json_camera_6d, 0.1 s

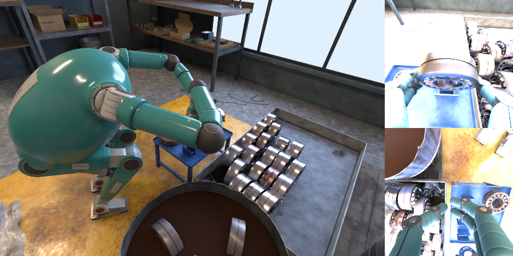R 11 23 977, -4 80 59, -79 -39 47, 4, tips 0 -11 145, 12 10 147, -12 10 147. L 155 -71 1302, 46 21 86, 75 43 -51, 91, tips 0 53 145, 12 -57 147, -12 -54 147. Base. Camera 1114, 5 -80 -60
{"right": {"position": [0.011, 0.023, 0.977], "rotation": [-0.613, 0.450, -0.650, -0.789, -0.391, 0.473], "gripper": 0.004, "thumb": [0.000, -0.011, 0.145], "index": [0.012, 0.010, 0.147], "middle": [-0.012, 0.010, 0.147]}, "left": {"position": [0.155, -0.071, 1.302], "rotation": [0.481, -0.876, -0.040, 0.745, 0.432, -0.508], "gripper": 0.091, "thumb": [0.000, 0.053, 0.145], "index": [0.012, -0.057, 0.147], "middle": [-0.012, -0.054, 0.147]}, "base": [0.000, 0.000, 0.000]}

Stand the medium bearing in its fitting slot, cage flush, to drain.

{"right": {"position": [0.010, 0.023, 0.977], "rotation": [-0.613, 0.451, -0.649, -0.789, -0.391, 0.473], "gripper": 0.004, "thumb": [0.000, -0.011, 0.146], "index": [0.012, 0.010, 0.147], "middle": [-0.012, 0.011, 0.147]}, "left": {"position": [0.152, -0.053, 1.319], "rotation": [0.464, -0.884, -0.054, 0.751, 0.425, -0.505], "gripper": 0.076, "thumb": [0.000, 0.005, 0.134], "index": [0.012, -0.013, 0.141], "middle": [-0.012, -0.013, 0.141]}, "base": [0.000, 0.000, 0.000]}
